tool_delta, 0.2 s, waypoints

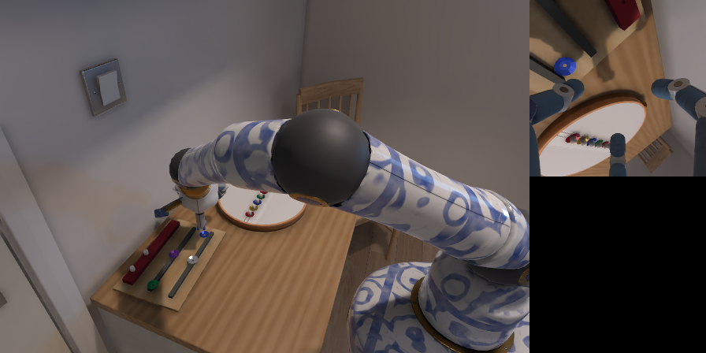R -141 545 641, -7 82 57, -9 -58 81, 75, tips 0 -46 146, 39 23 147, -39 22 147. Base. Camera 626, 2 58 82, 100 -3 0

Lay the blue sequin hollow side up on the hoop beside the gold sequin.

R497485518500500500501t500500500i500500500m500500499 B500500500
